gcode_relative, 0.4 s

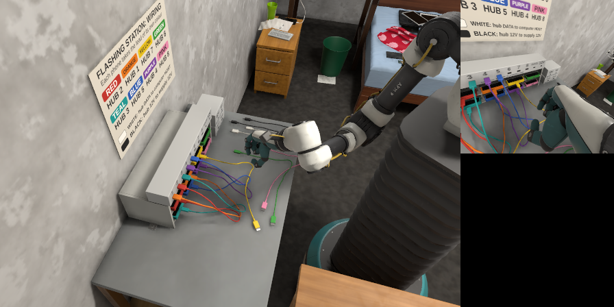R 417 -414 970, 40 -14 -91, -32 -95 0, 11, tips 18 28 107, 18 65 108, 6 43 74, -10 40 66, -21 39 60. Base. Camera 896 40 1768, -43 -49 -76, -75 66 0

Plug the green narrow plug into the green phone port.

G91 G1 X3.3 Y-1.8 Z-2.2 A0.1 B0.2 C0.0 S11.2
M100 (base) 36.6 -30.6 -10.5
